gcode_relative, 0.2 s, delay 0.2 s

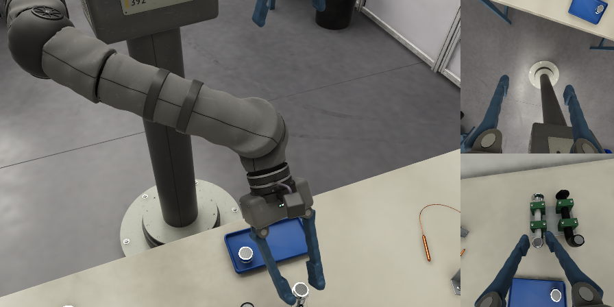R 793 -37 104, 64 0 -76, 0 -100 0, 36. L 374 181 311, 0 0 -100, 0 -100 0, 124. Camera 1003 -263 698, -62 31 -72, 45 89 0

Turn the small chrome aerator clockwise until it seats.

T1 G91 G1 X-1.9 Y-1.4 Z21.3 A0.0 B0.0 C-0.5 S56.4
